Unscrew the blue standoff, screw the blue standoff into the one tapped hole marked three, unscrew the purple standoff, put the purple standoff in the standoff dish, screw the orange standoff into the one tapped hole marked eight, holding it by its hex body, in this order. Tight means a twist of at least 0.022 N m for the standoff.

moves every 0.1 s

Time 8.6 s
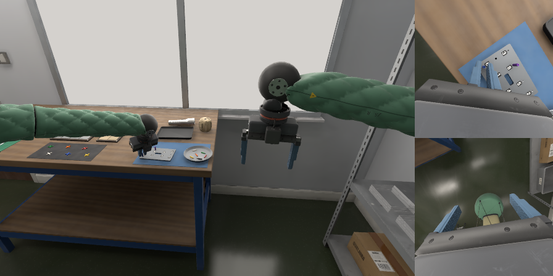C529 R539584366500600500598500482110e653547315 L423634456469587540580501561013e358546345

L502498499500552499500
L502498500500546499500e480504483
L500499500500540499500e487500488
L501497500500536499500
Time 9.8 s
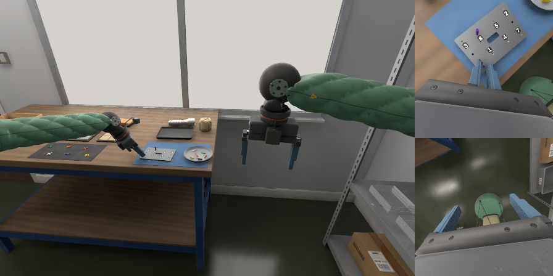C529 R539584366500600500598500482110e653548315 L424634456544587522545500411013e343556332

L501498498500539500500
L501497498500543500500e530515528
L501498498500547500500
L501498498500549500500e546511537
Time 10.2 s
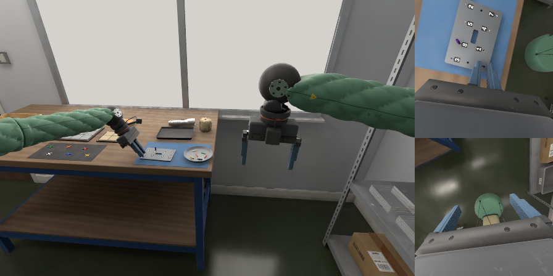C529 R539585366500600500598500482110e653548315 L424634456549586491482500402013e352561341

L501499497500552500500
L501497497500552500500e558507540
L500498497500554501500e563503540
Re498506503 L499497498501554501500e562499536
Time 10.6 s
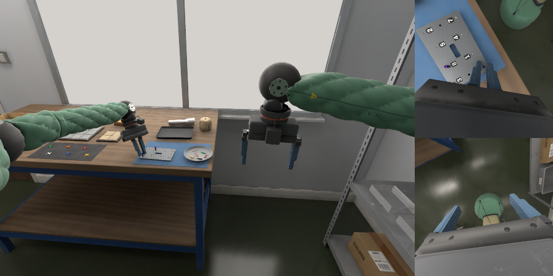C529 R539584365500600500598500482110e653547315 L424634455530586459418501442013e371561355

L500496498501554501487
L499496498500534501500
L499499498500514501500
hold
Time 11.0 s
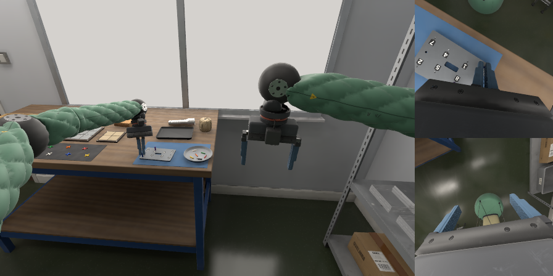C529 R539584365500600500598500481110e652548315 L423634455511586451402501480004e382561361

L500498498500496501500
R501499499e499504502 L501499499500476501500e498506499
Re498503502 L502499499501454501500
L500499499501442501500
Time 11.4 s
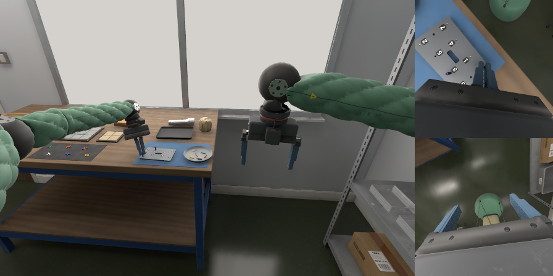C529 R539584365500600500598500482110e652547315 L423634455531587461420501439004e375561357

Re499504502 L500499499500440501500e457504474
R500498499 L500499500499443500500
L501499500500445500500e463497473
R502500499 L500499500500448500500
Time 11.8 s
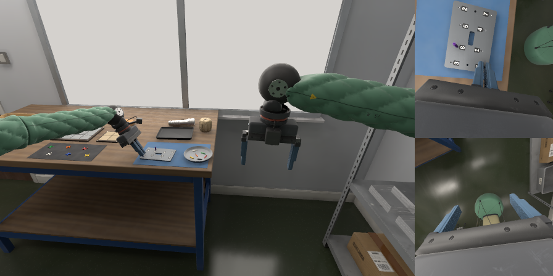C529 R539584366500600500598500482110e653548315 L424634456550586496490501400004e354560343

L500499499499453501500e478491480
L500499499499456501500
L500499499500461500500e491488491
L500499499500464500500
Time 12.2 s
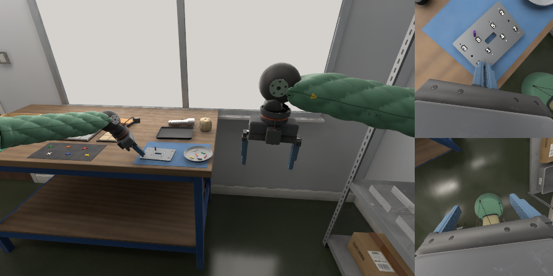C529 R539584366500600500598500482110e653548315 L424634457544586525549500413004e344554334

L500499498500466500500
L500499498500466500500e504485503
R500499499 L500499498500467500500
L500499498499467500500
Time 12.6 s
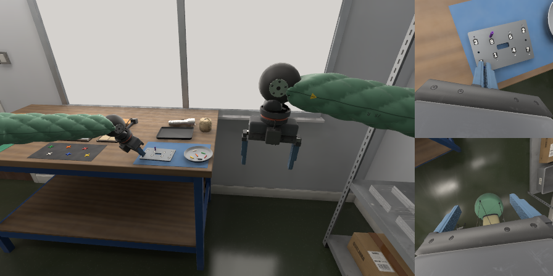C529 R539584366500600500598500482110e653548315 L424634457526586543585500447004e342547331

L500499498499469500500e509504510
L500499499500467500500
L500499499500465500500
L501499499500464500500
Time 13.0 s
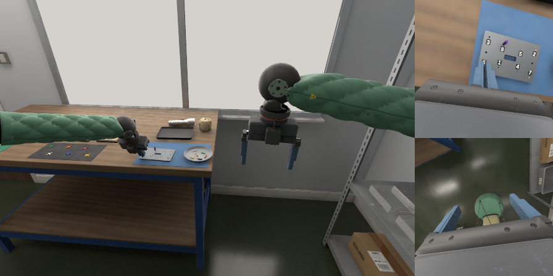C529 R539584366500600500598500482110e653548315 L423634457503587550600500494004e345546334

L501499499500461500500
L501499499500456500500
L501499499500452500500e539499533
L501499498501446500500
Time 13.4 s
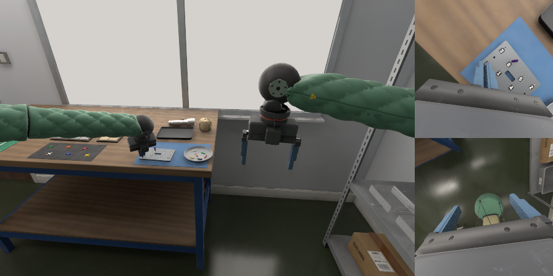C529 R539585366500600500598500482110e653548315 L422634457471587540581500558004e355545343

L502499498501443500500e550505537
L501499498500442500500e553506536
L502499498500440500500
L502499497501441500500e548519529
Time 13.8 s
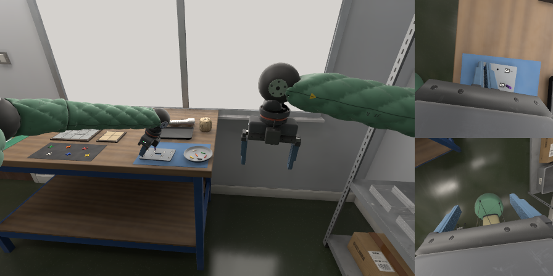C529 R539584366500600500598500482110e652548315 L422634456450586504508501600004e373547356

L502498497501441500500
L502498498501442500500e540522520
L502499498500447500500
L502498498500470500500
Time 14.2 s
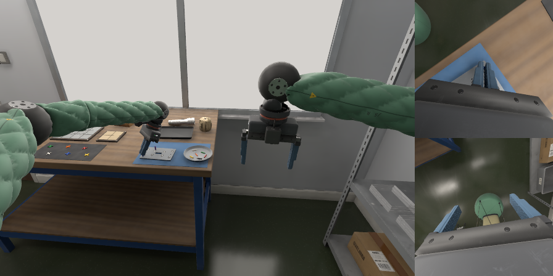C529 R539584365500600500598500481110e652547315 L422633455462586467435501576004e386553363

L501498498501491500500
hold
L501499498500500500500
hold
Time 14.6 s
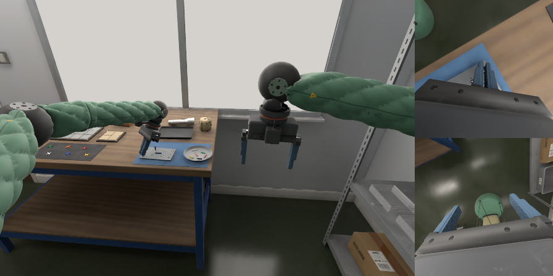C529 R539584365500600500598500482110e652547315 L422633455463586466433500575004e386554363

R501499499 L501498499
L501498499500500500510
L501499499501500500509
hold
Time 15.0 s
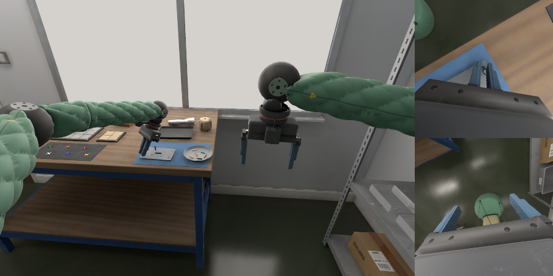C529 R539584365500600500598500482110e652547315 L422634455462586467433500575014e386554363

hold
L501497499500508500500
L500497499500529500500e500495499
L499497499500549500500
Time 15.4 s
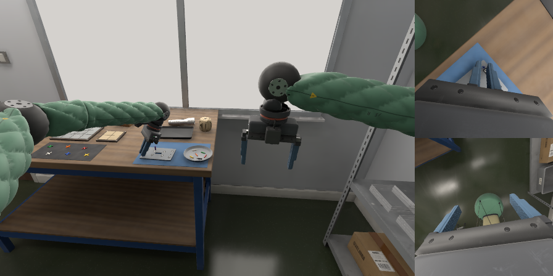C529 R539584365500600500598500482110e652547314 L422634455455587478457500590013e384553362

L499497499500557500500e481487490
L500498500500559500500
L501498501500558500500e471493483
L501500500499559500500e466494478
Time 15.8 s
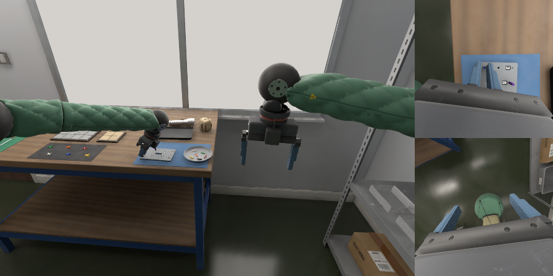C529 R539584365500600500598500482110e652548315 L422634456454586521541500591013e370546354

L501499500499558500500
L501498500500558499500e463504474
L501498500500553499500
L501498499500549499500e473507478
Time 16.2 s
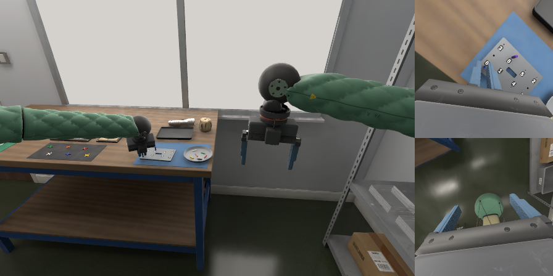C529 R539584366500600500598500482110e653548315 L423634456484587547595501531013e353546341

L502499499500544500500e482502484
L501498500500539499500e488501489
L501498500500537499500
L501498499500535499500
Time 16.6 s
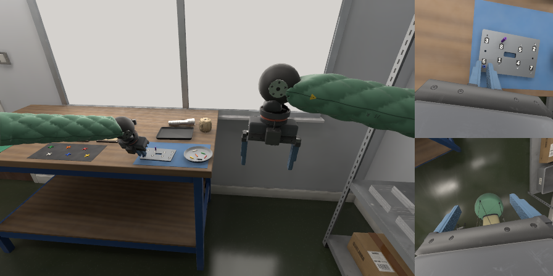C529 R539585366500600500598500482110e653548315 L423635457513587548596500474013e344547333

L501498498500533500500e498509499
L501497499500532500500
L501498499500532500500
L501499498500532499500
